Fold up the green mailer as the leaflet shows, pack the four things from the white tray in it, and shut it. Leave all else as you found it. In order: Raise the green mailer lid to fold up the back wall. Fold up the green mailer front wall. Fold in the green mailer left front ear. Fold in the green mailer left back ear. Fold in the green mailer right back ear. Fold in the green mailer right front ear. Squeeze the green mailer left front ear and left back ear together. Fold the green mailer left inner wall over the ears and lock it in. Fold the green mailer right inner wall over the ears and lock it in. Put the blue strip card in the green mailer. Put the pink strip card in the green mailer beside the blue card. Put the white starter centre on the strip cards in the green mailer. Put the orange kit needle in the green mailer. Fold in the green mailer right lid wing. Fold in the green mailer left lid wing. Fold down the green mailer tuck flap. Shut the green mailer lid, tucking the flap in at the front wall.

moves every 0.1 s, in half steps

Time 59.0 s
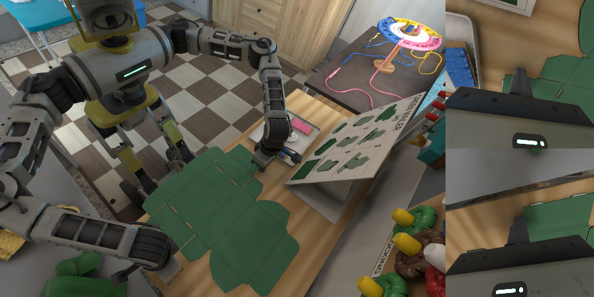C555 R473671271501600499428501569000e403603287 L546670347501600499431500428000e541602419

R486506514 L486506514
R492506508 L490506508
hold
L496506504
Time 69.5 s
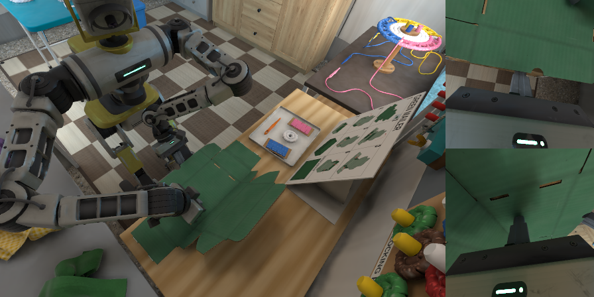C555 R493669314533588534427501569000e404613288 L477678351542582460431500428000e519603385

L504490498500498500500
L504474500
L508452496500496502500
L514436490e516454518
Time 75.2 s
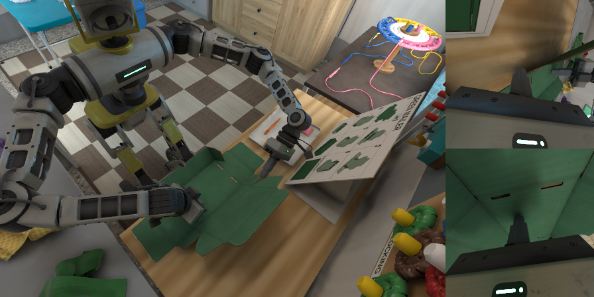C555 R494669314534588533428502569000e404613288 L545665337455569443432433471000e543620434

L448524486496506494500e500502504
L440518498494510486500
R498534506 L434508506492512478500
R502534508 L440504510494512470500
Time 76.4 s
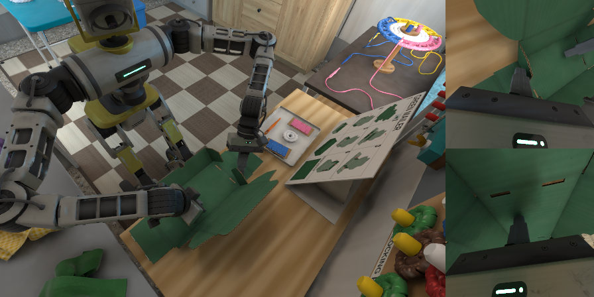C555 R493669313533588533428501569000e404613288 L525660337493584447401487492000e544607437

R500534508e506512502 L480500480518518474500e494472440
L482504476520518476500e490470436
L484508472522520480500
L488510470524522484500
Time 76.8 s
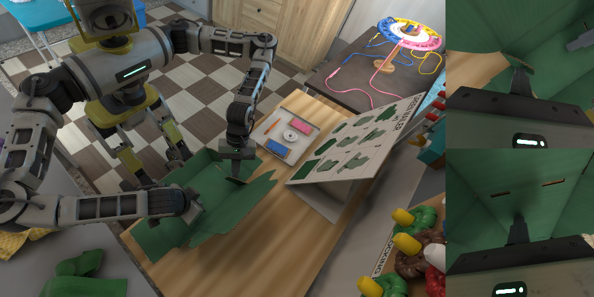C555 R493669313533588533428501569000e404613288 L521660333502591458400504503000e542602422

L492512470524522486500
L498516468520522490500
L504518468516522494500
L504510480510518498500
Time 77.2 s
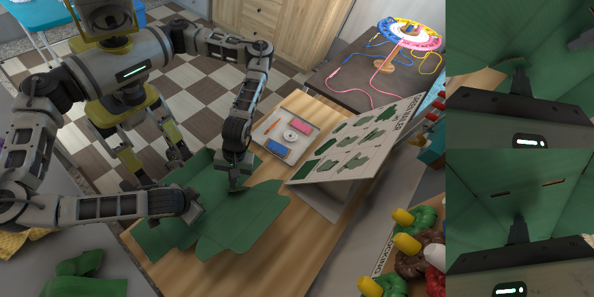C555 R493669313533588533428501569000e404613288 L520663326506596474404512524000e537601409

L500496496506516502500
L494476516504520504500
L490458528506526506500
L488456532506528508500
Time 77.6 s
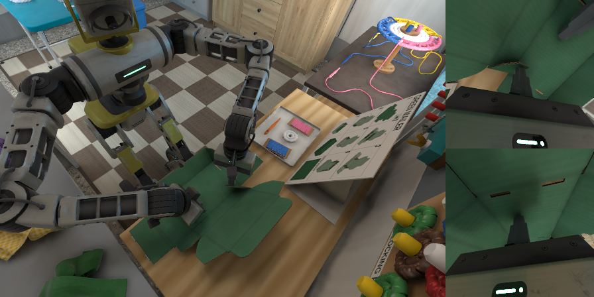C555 R493669313533588533428501569000e404613288 L518659328501597478408509537000e537599410

L486468528504528508500
L478498516500526510500
L470528502496524512500e504518506
L458550494492526514500
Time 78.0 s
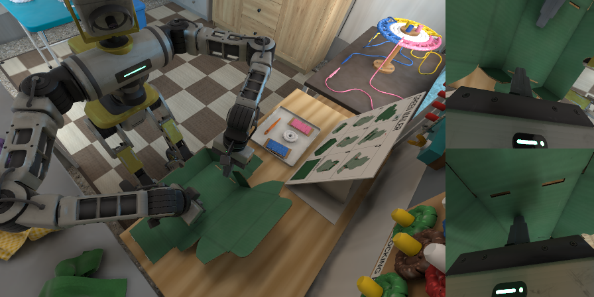C555 R493669313533588533428501569000e404613288 L514655333490597480417503556000e539600413

L454560492490528514500
L464562492490522512500
L476556492494514508500
L486544494498506504500
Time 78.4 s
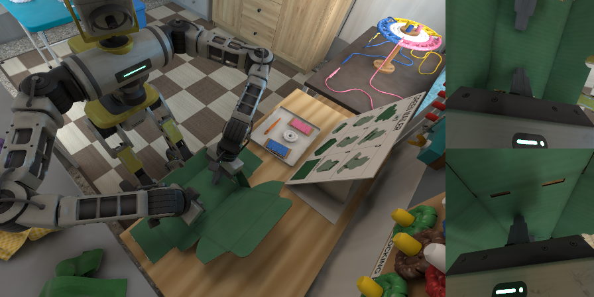C555 R493669313533588533428501569000e404613288 L504669331477594476429500570000e539609413

L494532494
L496534496
L496534496
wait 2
R498522506
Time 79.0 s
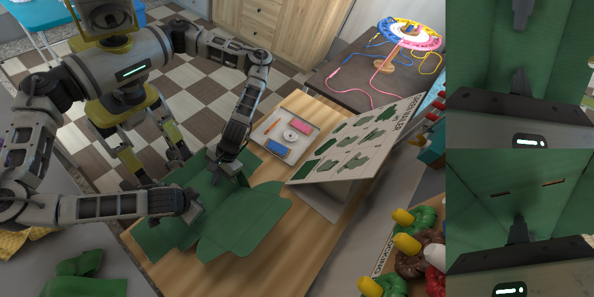C555 R493669313534588532428502569000e404613288 L504669331477594475429501571000e539610413

R494508502
R484482490504498502500
R472460474504498498500
R462458450506498490500
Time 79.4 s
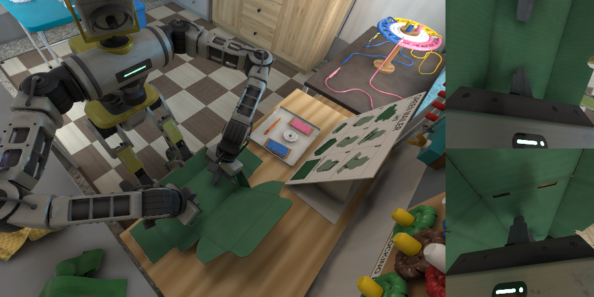C555 R490664311533588534427501569000e400611287 L504669331476594476429501571000e539610413

R450476434508496486500
R444484422508496482500
R442486420508496480500
R442488422510496482500
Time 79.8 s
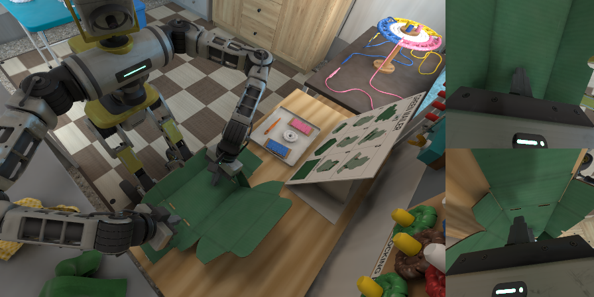C555 R477659296544581540426507567000e383612288 L504669331476594476429501571000e539610413

R452490426508494484500
R480500432504494484500
R510512438502494486500
R536522442500492486500
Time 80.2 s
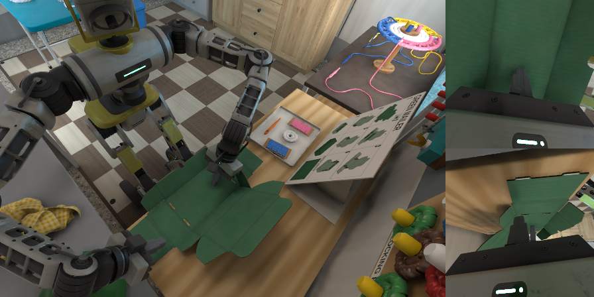C555 R472658281551573545424514564000e380615288 L504669331476594476429501571000e539610413

R552528446498492486500
R550532470498494490500
R540532498498496494500
R534536524e516508502
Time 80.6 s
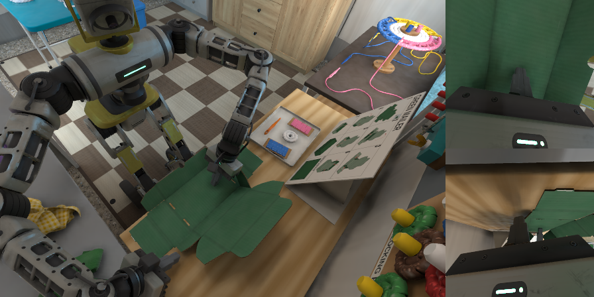C555 R482664275555569547423521560000e392619288 L504669331476594476429500571000e539610413

R530538538498500500500
R516524544496496498500
R504508538490494492500
R488490526480492490500
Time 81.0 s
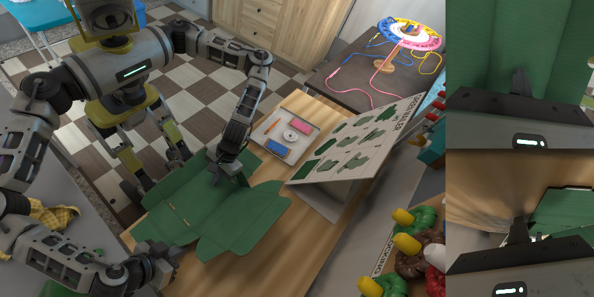C555 R484667282557570544423526558000e389620288 L504669331476594476429501571000e539610413

R486486526472490492500
R488482524468490492500
R490482520466492494500
R496484520466490500500
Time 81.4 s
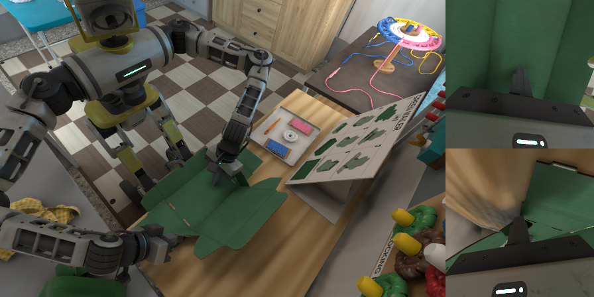C555 R482663288558575530421543543000e381616288 L504669331476594476429501571000e539610413

R500486522466488502500
R506490524468488506500
R510492524470486508500
R514494524470484512500
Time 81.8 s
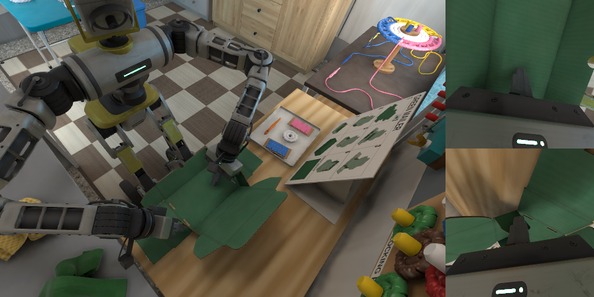C555 R483660293553584515416549523000e382612288 L504669331476594476429501571000e539610413

R516498524472484514500
R522502522474484518500
R526504520478484520500
R528508516480482522500
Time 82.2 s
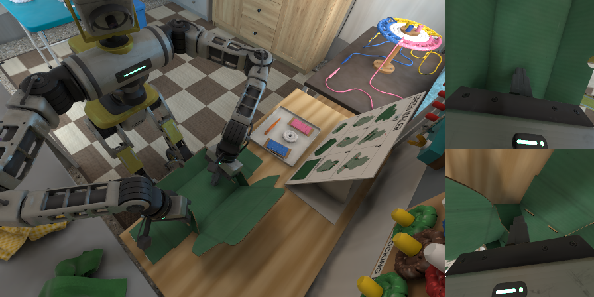C555 R487660299540592503408540503000e394609287 L504669331476594476429501571000e539610413

R530512512480480522500
R532516508484476522500
R534518504488476520500
R528518500492478514500
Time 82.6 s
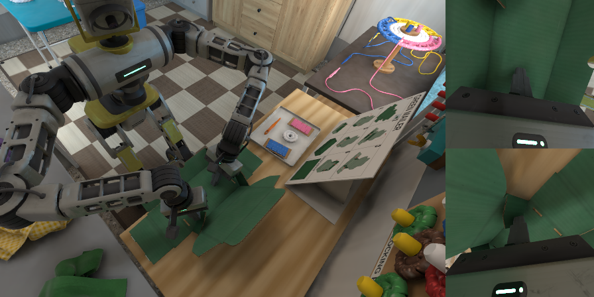C555 R494662301525597496404524482000e410607288 L504669331476594476429501571000e539610413

R518514496496480508500
R498496500500484506500e510488502
R480474506500488508500
R460452512496486512500
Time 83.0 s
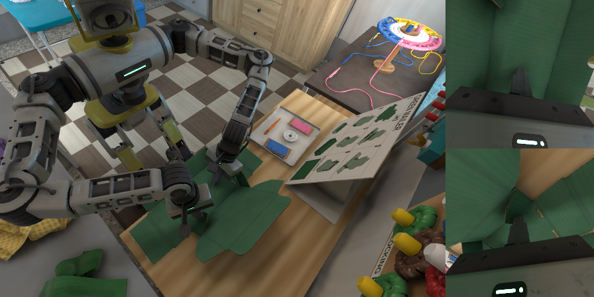C555 R494662301520598497406518471000e413604289 L504669331476594476429501571000e539610413

R446444516496482514500
R436460522496482512500
R426482528494484508500
R416496534494482506500
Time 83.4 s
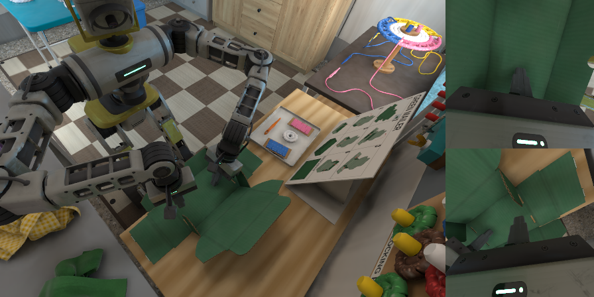C555 R481652306512599495409509458000e405599288 L504669331476594475429501571000e539610413

R410504538494482504500
R406508540496482504500
R408508538496482504500
R420514532496486502500e442496504
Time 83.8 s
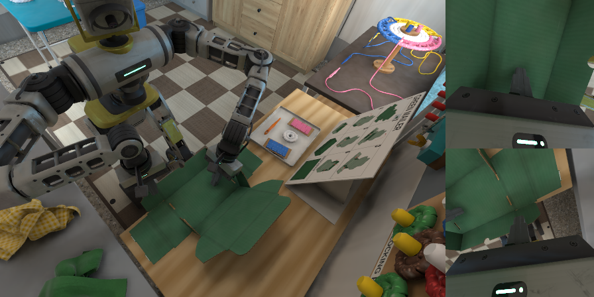C555 R459652316510599491417504444000e390599287 L504669331476594476429501571000e539610413

R438526522496490502500e454502504
R464548508498492502500
R484566496
R504560482
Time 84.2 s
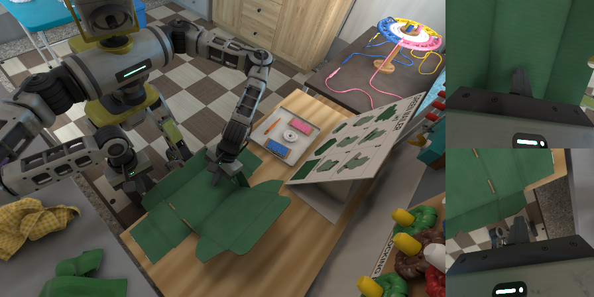C555 R449661319510599489421502439000e382603287 L504669331476594476429501571000e539610413

R520540470
R536516460500496500500
R548498456498492500500
R560488466496488500500
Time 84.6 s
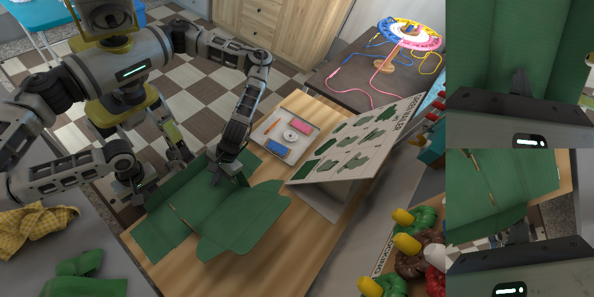C555 R456664312511599489422501437000e385604287 L504669331477594475429501571000e539610413

R566478488498486500500
R568472516500486502500
R562486538502490506500
R546506552506494506500e574494508
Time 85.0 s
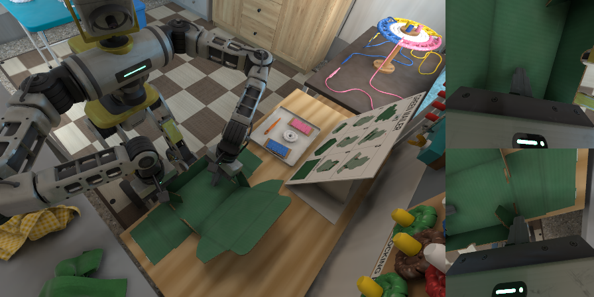C555 R469660314509599489429499430000e400602287 L504669331477594475429501571000e539610413

R528520556508498506500
R510522542506500504500
R502514522504500502500
R502494498504500502500 L496528498
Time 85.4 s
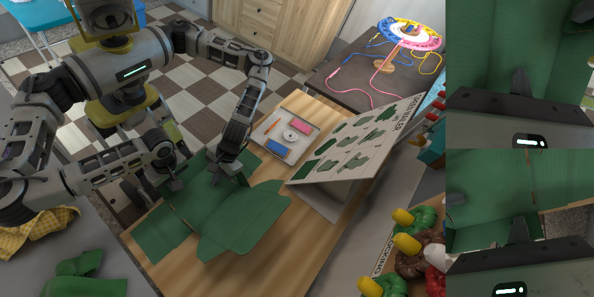C555 R473663324506600493430500429000e409603288 L504669331476594475429501571000e539610413

R504472480506500504500 L494518498
R508452466506500506500 L494502498
R508442460506500508500 L494486498e500486498
R506454470506500506500 L496478500
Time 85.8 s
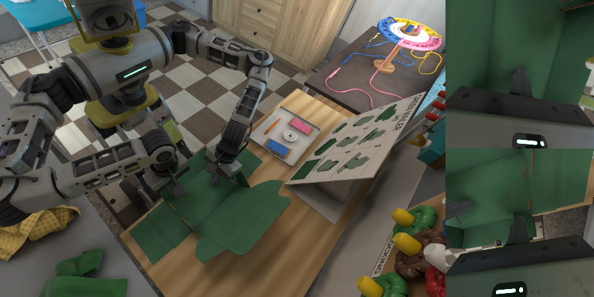C555 R474654317502600498430500429000e408599288 L503668331476594476430500571000e538609412

R504472482504500504500 L498478502
R502488490 L500488500
R502496494
R500500498 L502500500
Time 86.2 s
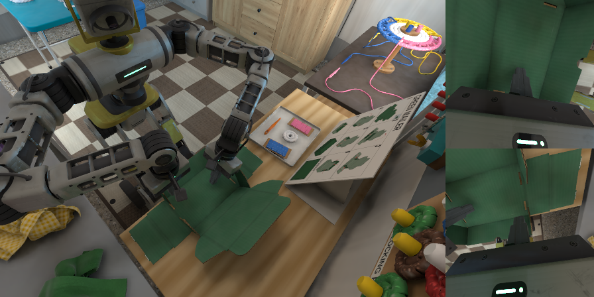C555 R475650315500600500430500429000e408598288 L503665331476594476429500571000e539607412

hold
hold
hold
hold
hold
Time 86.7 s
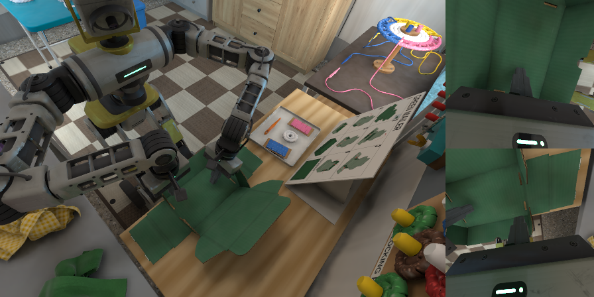C555 R475650315500600499430500429000e408597288 L503665331476594476429500571000e539607413

L498502502
hold
R500502500
hold
hold
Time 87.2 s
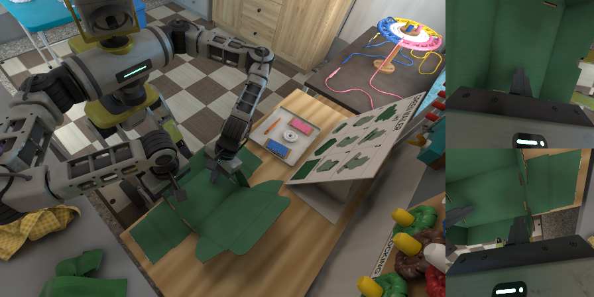C555 R475650315500600499430500429000e408598288 L503665331476594476429500571000e539607413

R500502494498500498540 L504490504504500496540
R500504486494500494500 L508476510510500490540
R502506474490500490500 L514458516518500482540
R504510466486500486500 L518444520524500476540
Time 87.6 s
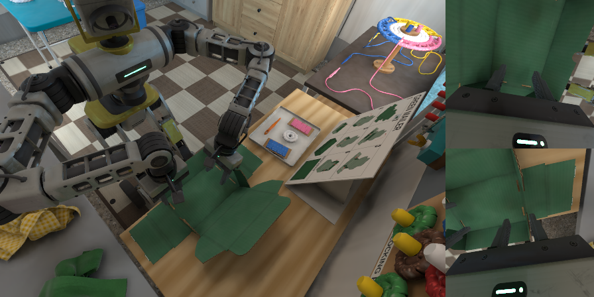C555 R475651311506600494430500429040e405598288 L506658334486598486429500571069e538602411

R506518468484500482500 L520440522524500476540
R508528476482502482500 L522446526522500478530
R508538482482502482500 L532468532516500486500e496464504
R510542486482500482500 L536494536508502494500
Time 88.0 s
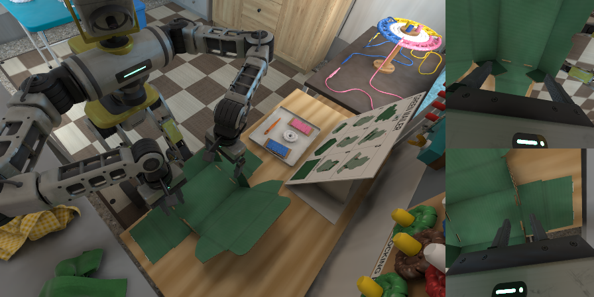C555 R476658305519596480429500430040e401601287 L512648340499600499429500571110e535592408

R510540488482500484500 L530512530
R508536492484500484500 L518522518
R506526494490500488500 L508526508
R504514496494500492500 L502522502
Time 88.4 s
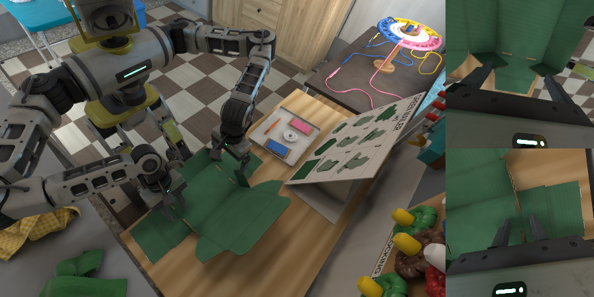C555 R478664304529591471429500430040e399605287 L515652344499600500430500571110e538593412

R502508498 L500518502
R502506498498500500500 L500520500
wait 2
R500500500
hold
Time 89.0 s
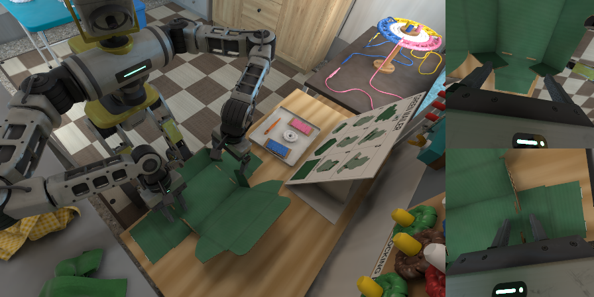C555 R478665304530590469429499430040e399606287 L515652344499600500430500571109e538593412

hold
hold
R502500498
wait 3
L498524498500500498460
L496530496500500498460
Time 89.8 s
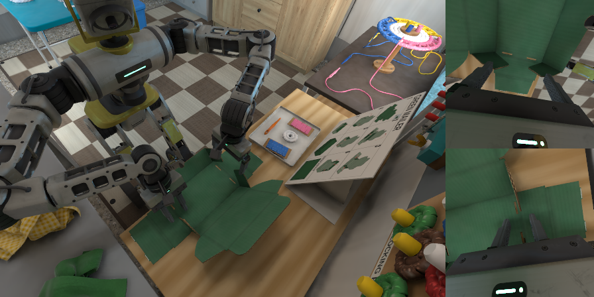C555 R478665303530590469429499430040e399606287 L515652343500600500430500571092e538594412

R502508498 L494538494500500500460
R500514500 L492540494500498500460
R500518500 L494540494500500500470
R500516500 L494530494
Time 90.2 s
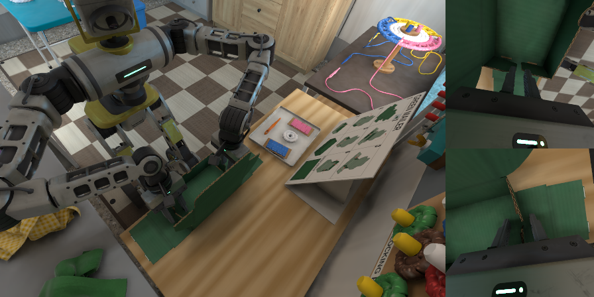C555 R478668303530590469429499430040e399607287 L514657342500600500430500571018e537596410

L496524498500500500500
R500506498
hold
hold
R502502498500500500496
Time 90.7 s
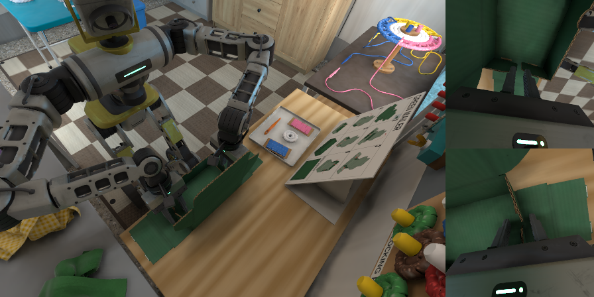C555 R478669304530590469429500429040e399608287 L514657342500600499430501571017e537596410

hold
R500504498500500500496
hold
R500502500500500502496
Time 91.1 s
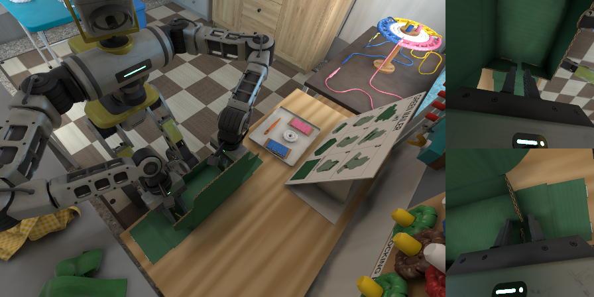C555 R478669303530590469429500429034e399608287 L514657342500600499429501571017e537596410

hold
R500502498500500500496
hold
R502502498500500500496
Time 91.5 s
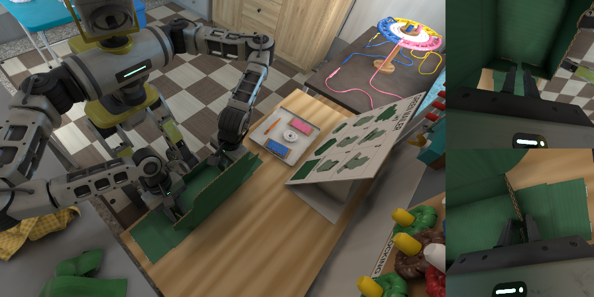C555 R478669303530590469429500429026e399608287 L514657342500600499429501571017e537596410

hold
R502502498500500502496
hold
R502502500500500500496
